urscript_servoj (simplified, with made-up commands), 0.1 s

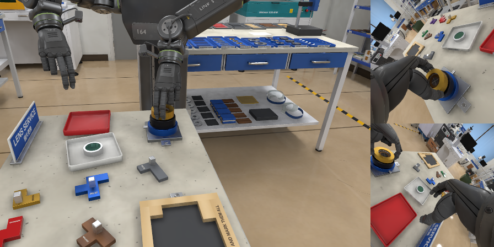R joints 114 54 -115 107 -95 46 -153, 552 -181 147, 0 0 -100, 87 50 0, 58, tips 13 4 105, 20 74 106, 5 75 105, -8 34 55, -18 33 50. L joints 112 23 -126 109 59 -56 98, 533 48 68, 0 0 -100, -100 6 0, 52, tips 13 -7 105, 21 -71 106, 5 -72 105, -8 -34 48, -18 -34 43. Torso joints 655. Base. Camera 1191 106 381, -88 0 -47, -1 100 3
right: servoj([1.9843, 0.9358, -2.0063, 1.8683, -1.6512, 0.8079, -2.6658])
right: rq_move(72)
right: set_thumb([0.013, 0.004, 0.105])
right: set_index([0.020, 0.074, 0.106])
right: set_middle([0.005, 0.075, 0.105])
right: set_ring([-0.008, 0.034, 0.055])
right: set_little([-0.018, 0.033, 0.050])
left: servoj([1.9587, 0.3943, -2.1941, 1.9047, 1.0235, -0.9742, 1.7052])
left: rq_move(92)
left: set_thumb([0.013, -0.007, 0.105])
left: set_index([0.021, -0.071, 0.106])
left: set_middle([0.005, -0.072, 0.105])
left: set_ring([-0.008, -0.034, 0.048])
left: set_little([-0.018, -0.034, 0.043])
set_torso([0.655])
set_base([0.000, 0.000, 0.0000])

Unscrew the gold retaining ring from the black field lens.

right: servoj([1.9830, 0.9351, -2.0067, 1.8673, -1.6518, 0.8067, -2.6657])
right: rq_move(71)
right: set_little([-0.018, 0.033, 0.051])
left: servoj([1.9445, 0.2226, -2.1708, 1.7826, 1.2283, -1.2987, 2.1376])
left: rq_move(138)
left: set_thumb([0.015, -0.032, 0.101])
left: set_index([0.019, -0.058, 0.104])
left: set_middle([0.005, -0.058, 0.103])
left: set_ring([-0.008, -0.035, 0.048])
set_base([0.000, 0.000, 0.0002])
